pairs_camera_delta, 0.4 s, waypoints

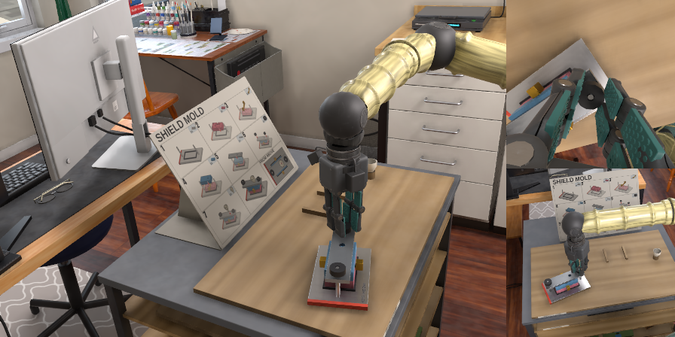R 184 107 1064, 9 89 46, 90 -27 35, 25. Camera 698, -9 -89 -46

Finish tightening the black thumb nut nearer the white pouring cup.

position x=+0 y=+0 z=+0 rotation rx=+2.2 ry=+23.0 rz=+11.8 grip=-24
